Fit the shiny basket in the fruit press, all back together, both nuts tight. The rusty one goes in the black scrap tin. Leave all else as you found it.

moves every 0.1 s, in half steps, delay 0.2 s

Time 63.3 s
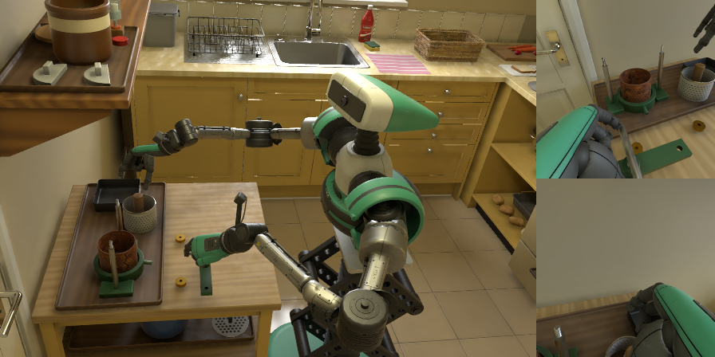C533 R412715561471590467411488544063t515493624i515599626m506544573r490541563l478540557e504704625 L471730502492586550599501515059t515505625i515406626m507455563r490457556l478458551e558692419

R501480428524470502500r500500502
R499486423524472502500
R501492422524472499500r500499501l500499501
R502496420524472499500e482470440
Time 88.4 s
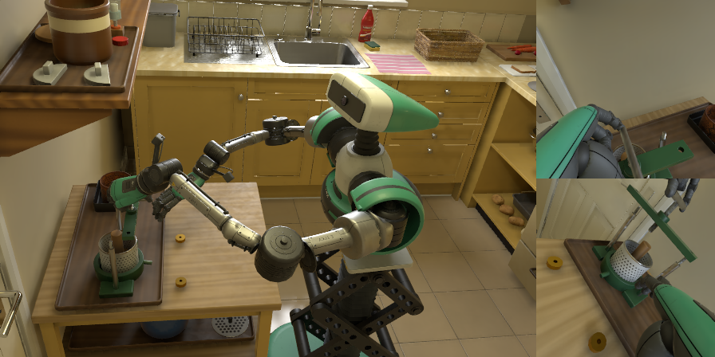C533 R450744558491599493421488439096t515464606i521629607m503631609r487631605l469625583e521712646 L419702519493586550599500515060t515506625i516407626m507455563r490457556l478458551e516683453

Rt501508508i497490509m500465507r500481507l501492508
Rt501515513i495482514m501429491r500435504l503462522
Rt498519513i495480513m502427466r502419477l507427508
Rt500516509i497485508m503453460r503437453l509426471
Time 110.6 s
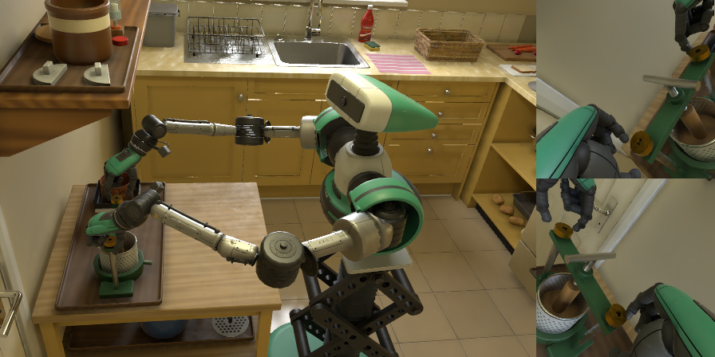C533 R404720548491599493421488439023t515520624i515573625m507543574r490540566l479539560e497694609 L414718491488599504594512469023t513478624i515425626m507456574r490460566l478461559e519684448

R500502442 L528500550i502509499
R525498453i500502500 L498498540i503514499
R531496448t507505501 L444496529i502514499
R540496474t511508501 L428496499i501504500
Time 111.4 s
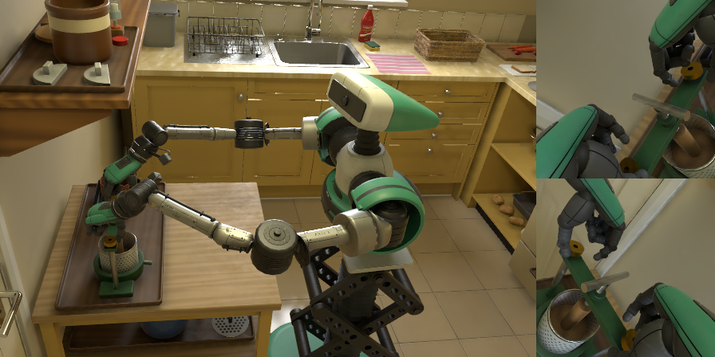C533 R410719540490599493422487439022t518522624i515575625m507543574r490540566l479539560e497695610 L407717497490599505594511469032t525489624i516427625m507456574r490460566l478461559e513684460

R472502552i498492500 L540504471t492486499e535502428
R472500539i499488499 L570502494t498496499e548502410
R463496495i500488499 L560496519t501500500e528498448
R453494450i500497500 L536496538
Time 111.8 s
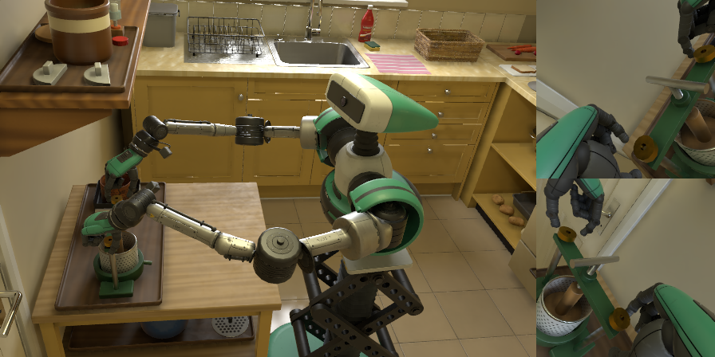C533 R405720548491599493421488439024t515520624i515575626m507543574r490540566l479539560e497694612 L412718490489599504594512469021t513478624i515427625m507456574r490460566l478461559e518684450

R475500437i500502500 L525500548
R508500447 L524498549i503512500
R527496452i500502500 L483496538t500501500i502514500
R533498452t508506500 L437494522i501512499
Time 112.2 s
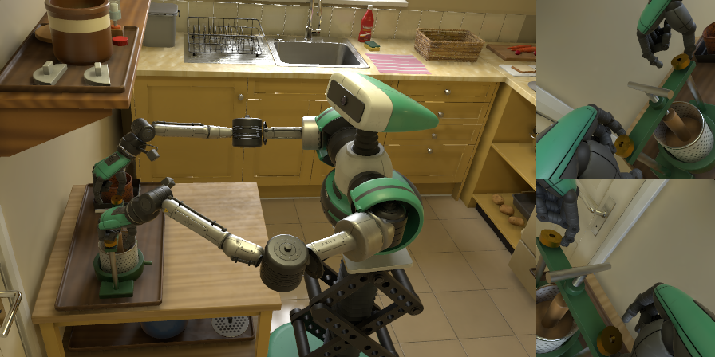C533 R400720540491599493421489439028t508515624i515573625m507543574r490540566l479539560e495690599 L417718498489599504594512469026t515480624i515420626m507456574r490460566l478461559e519684448

R544498485t511510500 L430498490i500501500
R552502534t510513500 L454504461i499497500
R531504563t502504500 L470502448
R499500557t498499500 L477502447t491495500
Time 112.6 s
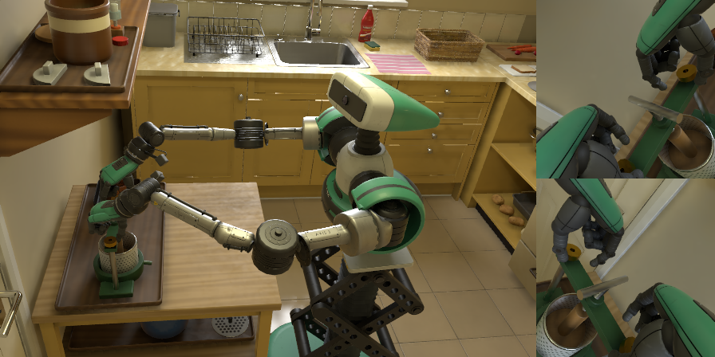C533 R408719538490599493422488439023t517521624i515574625m507543574r490540566l479539560e496694606 L408717499489599505594511469027t524485625i515428625m507456574r490460566l478461559e513684460

R477502549 L509504455t490488499i500499500
R473504550i498490499 L552506473t492487499e543504416
R470502527i499487499 L570502501t498497499
R459496481i500489499 L553496527t500501500
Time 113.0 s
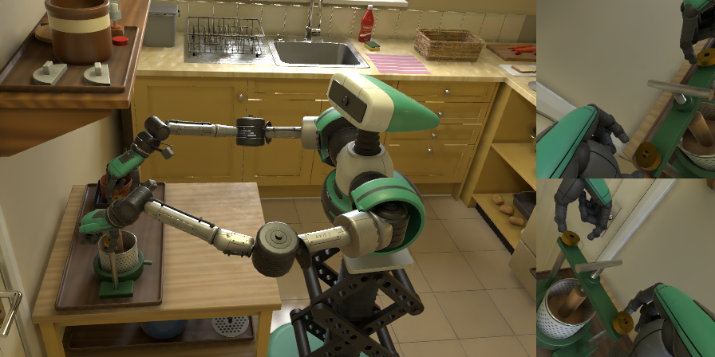C533 R406720547490599493422488439026t515520624i515580626m507543574r490540566l479539560e497695611 L409718490489599504594512470023t514479624i515426625m507456574r490460566l478461559e516684453

R460494442i501499500 L532496543t502502500
R487500439i500502500 L526502546i502507500
R514500449 L512500544i503513500
R529498451i500502500 L466498534i503515499
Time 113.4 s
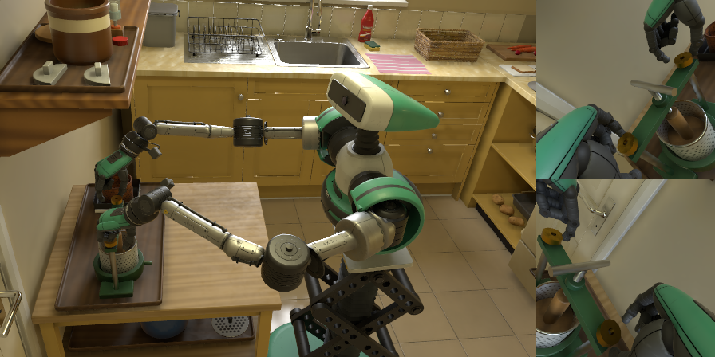C533 R399720541491599493421489439026t511516624i515572625m507543574r490540566l479539560e495690598 L417718497488599504594512469028t514480624i513416626m507456574r490460566l478461559e519684448

R534498460t510507500e501508511 L429496513i501508499
R547500503t512511500e507522566 L437500481i499500500
R548504549t508512499e514530598 L461504456i499497500
R523504562t501503500 L472500447i499497500
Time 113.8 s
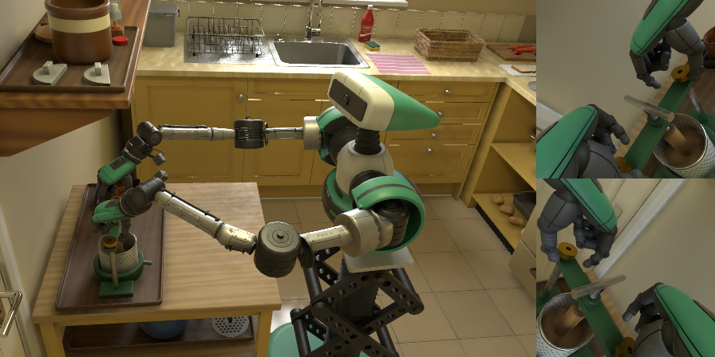C533 R406719536490599493422488439025t516519624i515574625m507543574r490540566l479539560e496692603 L408718500489599504594511469024t518482624i516430625m507456574r490460566l478461559e514684460

R491500550t498499500 L483502449i500498500
R473502548t497497501i499493500 L521504457t490487500
R471504549t497498500i498489499 L561506481t494489499e546506408
R467500514i499487499 L566500509t499497500
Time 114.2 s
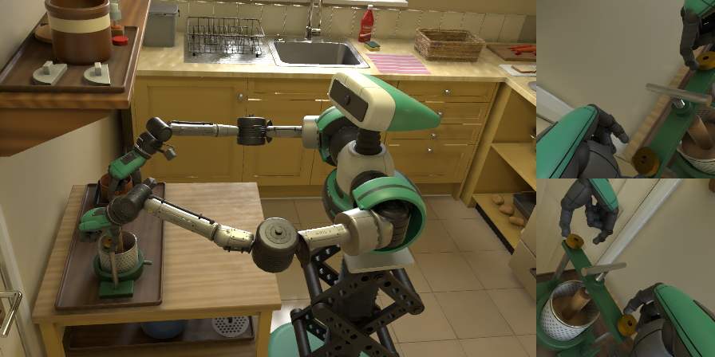C533 R407719545490599493422488439027t517521624i516583626m507543574r490540566l479539560e497695611 L407718491489599504595512470025t515482624i515426625m507456574r490460566l478461559e515684457

R455494467 L545496533t501501500
R465494439i500500501 L528496545
R497502442i500502500 L529498549i502508500
R522498453i500502500 L503496539i502513500
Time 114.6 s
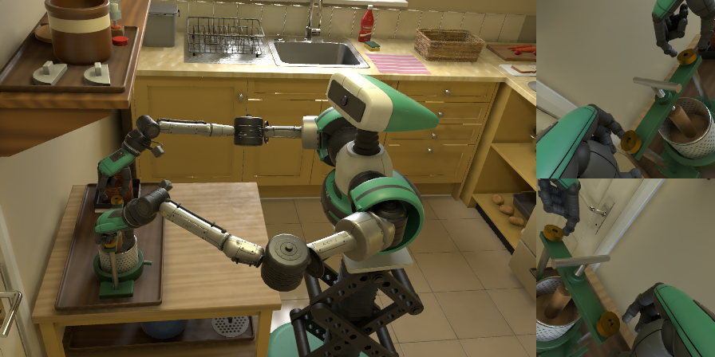C533 R399720542491599493421488439022t514520624i515571625m507543574r490540566l479539560e495690600 L416718495488599504594512470028t515479624i513416625m507456574r490460566l478461559e519684448

R531496448t506503501 L451494529i502513499
R539498470t511507501i500501500 L428496502i501503499
R552502516t512511500e509526582 L447504473i500498500
R540504558 L471504451
